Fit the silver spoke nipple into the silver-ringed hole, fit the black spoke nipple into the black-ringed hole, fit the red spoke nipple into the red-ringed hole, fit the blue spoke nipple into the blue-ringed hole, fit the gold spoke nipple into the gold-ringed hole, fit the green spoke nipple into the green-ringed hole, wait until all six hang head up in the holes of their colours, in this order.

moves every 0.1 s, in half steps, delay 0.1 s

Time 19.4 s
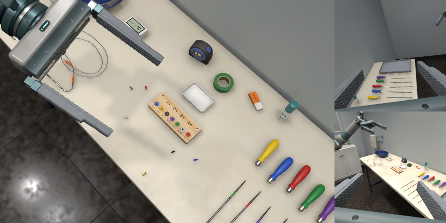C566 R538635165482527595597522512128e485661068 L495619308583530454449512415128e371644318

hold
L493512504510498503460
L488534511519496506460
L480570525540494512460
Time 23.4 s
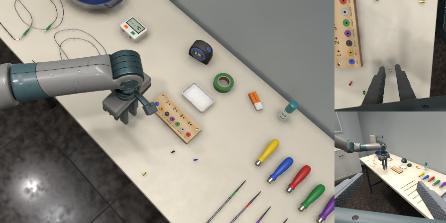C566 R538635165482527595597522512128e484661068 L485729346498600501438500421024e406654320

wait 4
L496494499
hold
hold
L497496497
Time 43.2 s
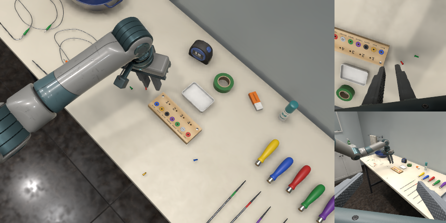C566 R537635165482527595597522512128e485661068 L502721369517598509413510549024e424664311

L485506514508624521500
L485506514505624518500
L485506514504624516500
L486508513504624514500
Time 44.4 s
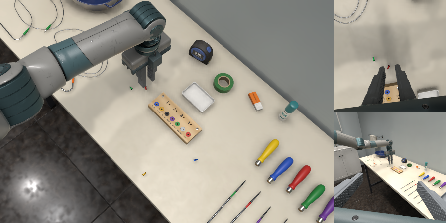C566 R537635165482527595597522512128e484661068 L497727375501600497581501559024e434646320

L494508505501584498500
L493510502501554498500
hold
hold
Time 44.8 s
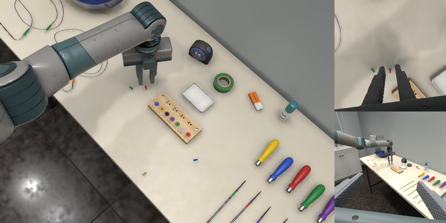C566 R537635165482527595597522512128e484661068 L497729376500600497598500517024e436645320

L496500499
hold
hold
hold
hold
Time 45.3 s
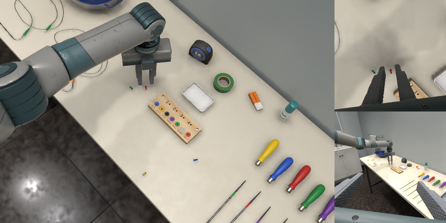C566 R538635165482527595597522512128e484661068 L496729377500600497599500516024e436645320

hold
L497494495
hold
L497494495
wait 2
L497508497500500500497
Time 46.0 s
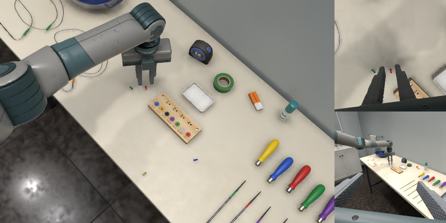C566 R537635165482527595597522512128e485661068 L497729376500600497599500516024e436645320

L497518497500500500496
L497524497
L499522498501500498497
L497520497
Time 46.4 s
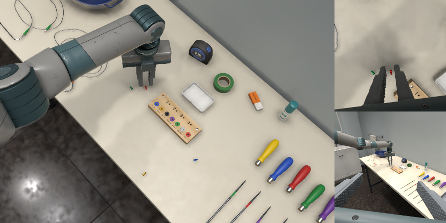C566 R538635165482527595597522512128e485661068 L496732376500600497599500516017e437646319

L497514497500500500497
L497508497
L499502498502500501500
hold
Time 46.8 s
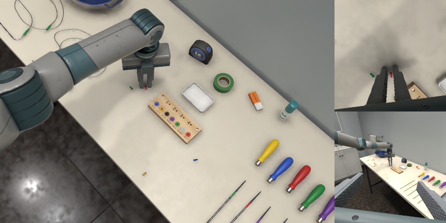C566 R537635165482527595597522512128e485661068 L496734376500600497599500516014e439647318

L497500497500500500497
hold
L497498497500500500497
hold
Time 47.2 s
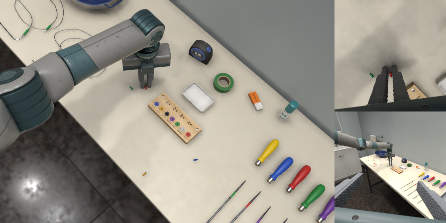C566 R537635165482527595597522512128e485661068 L497734376500600497599500516005e439647318

L495500496500500500497
hold
hold
L497500497500500500508
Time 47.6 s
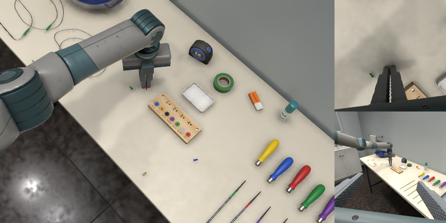C566 R537635165482527595597522512128e485661068 L497734376500600497599500516005e439647318

hold
hold
hold
hold
hold
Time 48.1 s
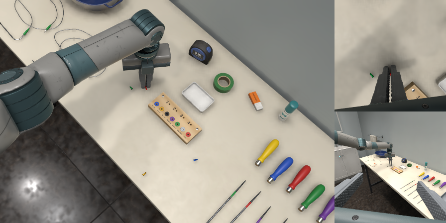C566 R537635165482527595597522512128e485661068 L496734376500600498599500516005e439647318

hold
L503488490505504497500
L509478484510508495500
L516470473521514492500
L521466464529518488500
L525464457534522485500
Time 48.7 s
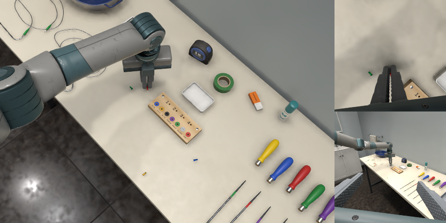C566 R538635165482527595597522512128e485661068 L498732374503600505599497511005e427648321

L534462448542524483500
L546462436551528482500
L556464425558530482500
L560466416561532483500e468528488
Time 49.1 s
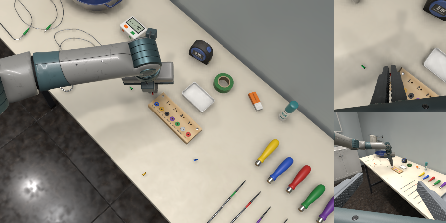C566 R537635165482527595597522512128e484661068 L504726367513595529599488496005e414647323

L563470414565530484500
L563474414567526484500
L564480419571524486500
L564484419572522488500
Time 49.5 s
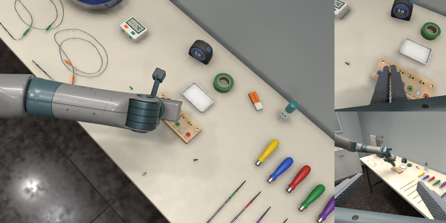C566 R537635165482527595597522512128e485661068 L514722354527578557596486475005e413656318

L560492424576520489500
L556498429578516490500
L547506439574512491500
L538510449567510491500
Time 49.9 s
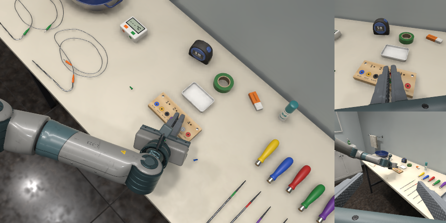C566 R538635165482527595597522512128e485661068 L524722343537548580592494461005e420670307

L526512462550508492500
L517512472535506496500
L509510484520502497500
hold
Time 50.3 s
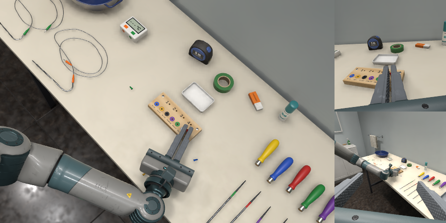C566 R538635165482527595597522512128e485661068 L529725337541523588590503457005e424678298

hold
L499498498
hold
hold
hold
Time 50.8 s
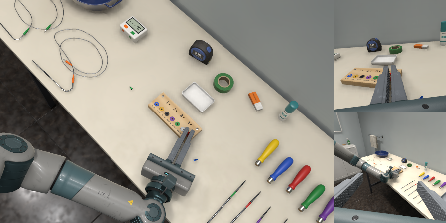C566 R538635165482527595597522512128e485661068 L529725336541521589590503457005e425679297

hold
L498498499
L498498501
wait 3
L499502498500500500490
L499504498
L499506498
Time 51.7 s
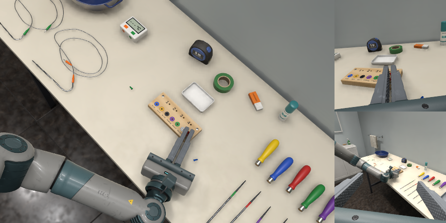C566 R537635165482527595597522512128e485661068 L529726337541521589590503457005e425679297

L499504498
L499504498
hold
hold
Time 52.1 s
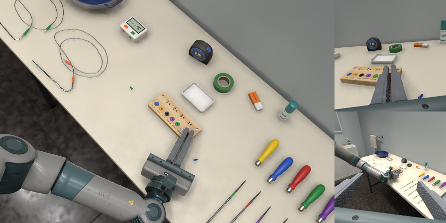C566 R538635165482527595597522512128e485661068 L529727336541521589590503457005e425679296

L496500499
L496500499
L498500499
L498500499
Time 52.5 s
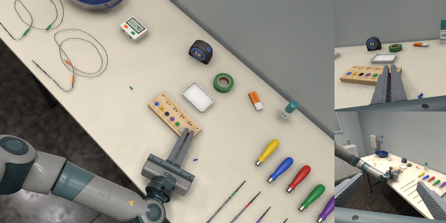C566 R538635165482527595597522512128e485661068 L529727336541521589590503457005e425679296

L498500499500500500500
hold
hold
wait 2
L498498499500500500515
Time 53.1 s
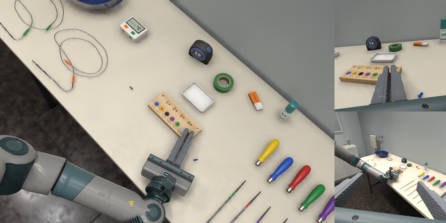C566 R538635165482527595597522512128e485661068 L529728336542521589590503457005e425680296

L498498499500500500509
hold
hold
hold
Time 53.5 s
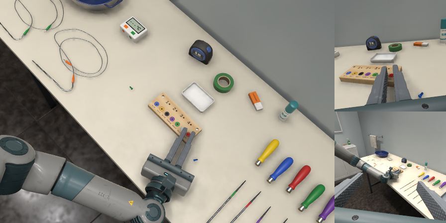C566 R537635165482527595597522512128e485661068 L529728336542521589590503457014e425680296

hold
hold
L499488496492500500500
L498480491480498496500
L498472485455490489500
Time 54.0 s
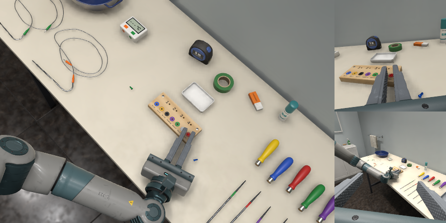C566 R538635165482527595597522512128e485661068 L529727336542523588590502457014e425679297

L500470479431482480510
L502470473414472473500
L503474470408462466500
L502480465406450464500
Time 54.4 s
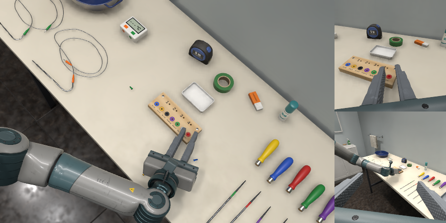C566 R537635165482527595597522512128e485661068 L529723334537549579593478471024e423676300

L503486463406440464500
L503490461410430467500e550532450
L504496459413422470500e564534438
L502500459418416474500e579532430
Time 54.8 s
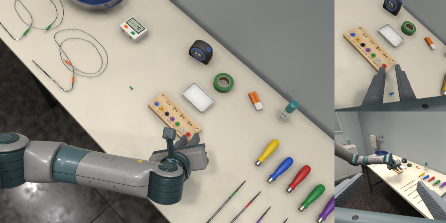C566 R538635165482527595597522512128e485661068 L530721328527578556588456520024e429680294

L501506461425408480500
L501510461429404485500
L503514463436398490500
L501516467441394495500
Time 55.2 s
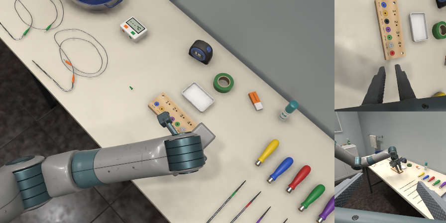C566 R538635165482527595597522512128e485661068 L530723323515594529557467575024e442683284

L501520469448392499500
L501520475457398504500
L500520479467412507500
L498516485479434506500
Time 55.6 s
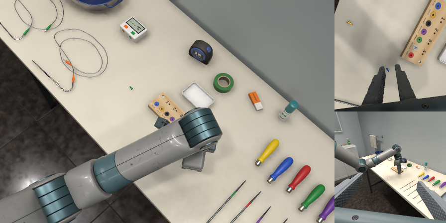C566 R538635165482527595597522512128e485661068 L531726318506600507504493600024e455682276

L497514489488456505500
L498508493496476501500
hold
L499498498500496500500
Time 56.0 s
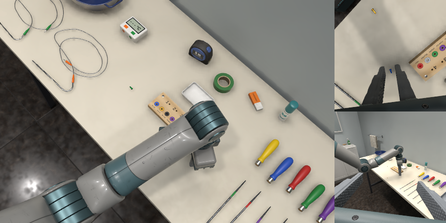C566 R538635165482527595597522512128e485661068 L531729317503600500479500598024e458681273

hold
hold
L498498499
L498504499500496500497
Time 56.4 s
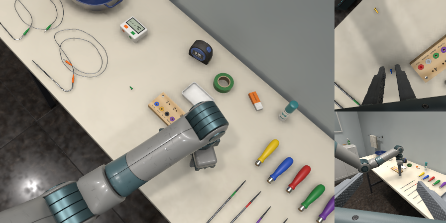C566 R538635165482527595597522512128e485661068 L531729317502600500478500598024e459681273

L499514498500490500496
L499522498500486500497
L499524498
L497522497500494500497
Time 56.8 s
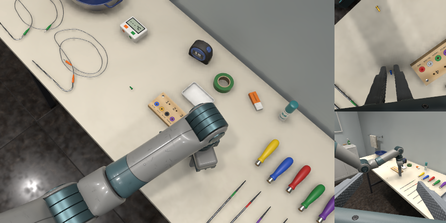C566 R538635165482527595597522512128e485661068 L531732317502600500473501596018e459682272

L498516499
L498510499
hold
hold
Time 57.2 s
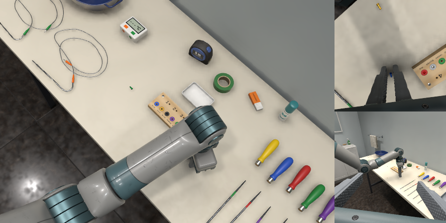C566 R537635165482527595597522512128e485661068 L531735317502600500472501596015e459682272

hold
L497500497501500498497
hold
L497500497500500500497
L498500499500500500500
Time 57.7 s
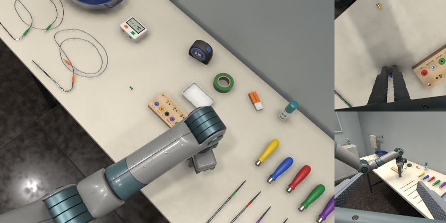C566 R537635165482527595597522512128e485661068 L531734317503600501472500596007e458682272

L498500499500500500497
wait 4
L498500499500500500508
hold
hold
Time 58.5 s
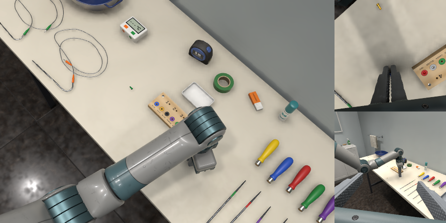C566 R537635165482527595597522512128e485661068 L531735317502600500472500596005e458682272

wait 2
L494490505502510499500
L490480514507522498500
L482470526517550499500
L477462537527578500500
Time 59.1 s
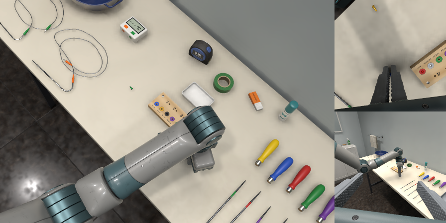C566 R538635165482527595597522512128e485661068 L530733318503600503479498598005e457682273

L469460547539598503500e426508551
L465460554546606505500
L461464561553604511500
L460466565559602518500
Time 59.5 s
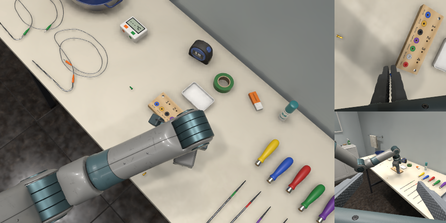C566 R537635165482527595597522512128e485661068 L525727327508596525537474589005e442684283

L456470570564596523500
L456472572567592528500
L453476574571586534500
L455480576574580539500
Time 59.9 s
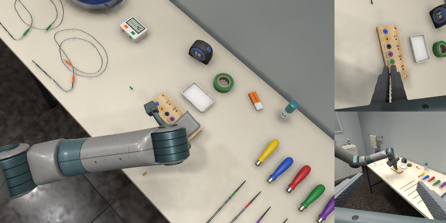C566 R537635165482527595597522512128e485661068 L519723338514586550575458552005e428681293

L455486574579572544500e422452565
L456492572582564547500
L457500567586554548500
L461504561588544549500
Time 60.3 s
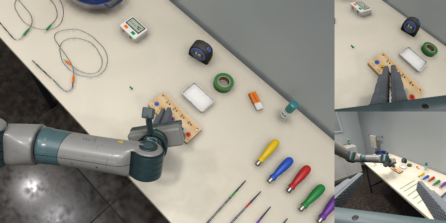C566 R537635165482527595597522512128e485661068 L511721351521558579596472495005e412672306

L468510551581532543500
L476514539571524534500
L482514524552514522500
L488512513534508512500
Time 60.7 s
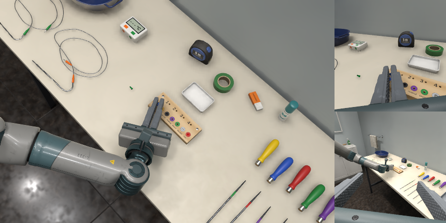C566 R538635165482527595597522512128e485661068 L506724359525527593597500474005e412672306

L492506506
L495502503
hold
hold
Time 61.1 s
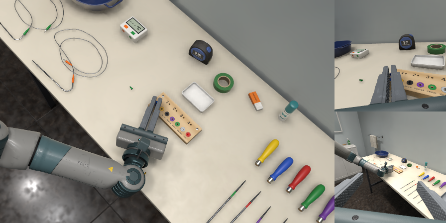C566 R537635165482527595597522512128e485661068 L506725360526521594596504473005e412673305

hold
L498500499500500500490
L498504499
L498506499
L499506498
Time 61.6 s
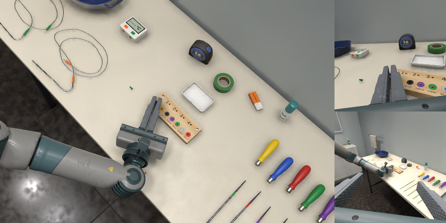C566 R538635165482527595597522512128e485661068 L506726360526521594596504473005e412673305

hold
L501502496
L499500498
L496500499
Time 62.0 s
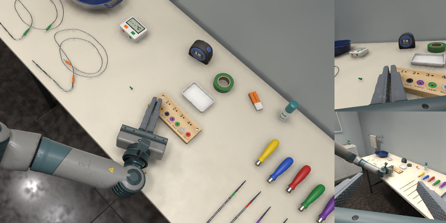C566 R537635165482527595597522512128e485661068 L506727360526521594596504473005e413674304

L496500499
L496500499
L499500498
hold
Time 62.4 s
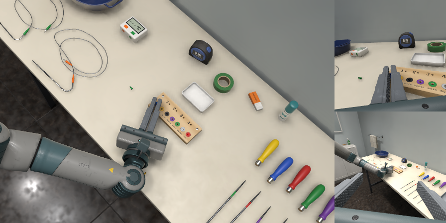C566 R538635165482527595597522512128e485661068 L506727360526521594596504473005e413674304

hold
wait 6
L499498498
L499500498501500498515
L499500498501500498509
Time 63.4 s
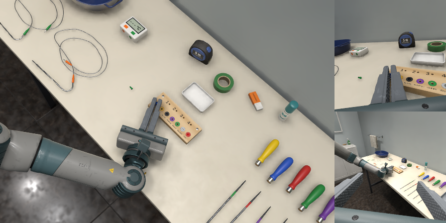C566 R537635165482527595597522512128e485661068 L506728360526521594596504473005e413674304

hold
hold
hold
hold
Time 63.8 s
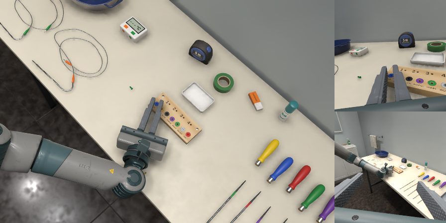C566 R537635165482527595597522512128e485661068 L506728360526521594596503473014e413675303

L497486491495500503500
L495476482487500502500
L491466472464496502500
L491462460442494498510
L489462445423486492500
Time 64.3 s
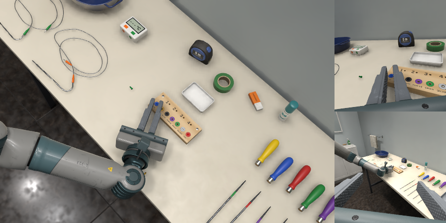C566 R538635165482527595597522512128e485661068 L505725357525531592596501474014e410670308

L489466430415478485500
L486470419411466476500
L485476410411454470500
L484482406414440466500
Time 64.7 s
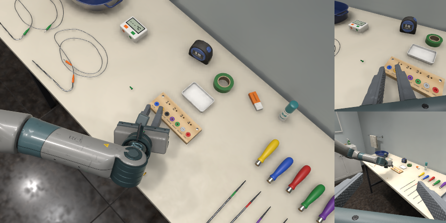C566 R537635165482527595597522512128e485661068 L503720347519567572598483490024e407666311

L483488403418428465500
L482494405426418468500e536576429
L482500407433410472500
L483506409440402476500
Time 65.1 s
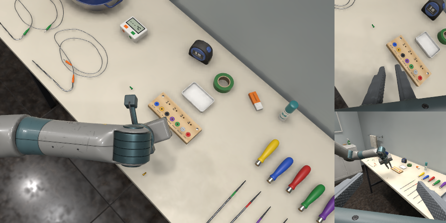C566 R537635165482527595597522512128e485661068 L501719334513588546590470531024e408673306

L486510414447398480500
L486514421455394483500e545548434
L486516427460390486500e527522466
L486518433465388490500e511502493
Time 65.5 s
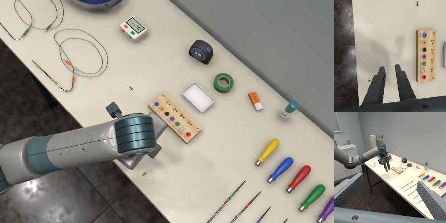C566 R538635165482527595597522512128e485661068 L499720320507597522554478581024e416685292

L486518442471386493500e502494507
L489522447475384495500e497492512
L489522453480384496500e491490516
L490522462484392497500e488486519
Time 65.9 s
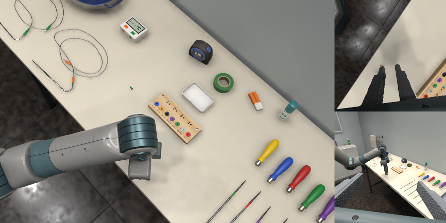C566 R537635165482527595597522512128e485661068 L497724310503600507486494599024e416684292

L492520471490404499500e487484521
L494518477492432500500e490486518
L496516484496458499500e492490512
L497510489498478499500e496494507
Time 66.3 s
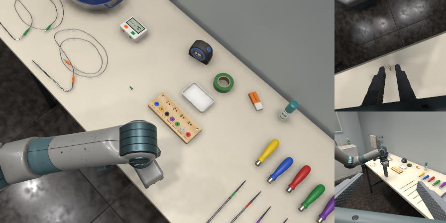C566 R537635165482527595597522512128e485661068 L497728305502600502441499581024e413682295

hold
hold
hold
hold
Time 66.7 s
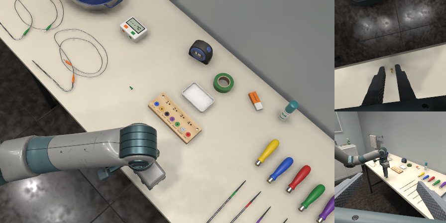C566 R538635165482527595597522512128e485661068 L497729304502600502436500577024e413682295

L496510499500496500497e499500502
L494520500500494500496e494498505
L494526500500494500500e493494508
L496522499500496500497e495492511
L498518499e498494508
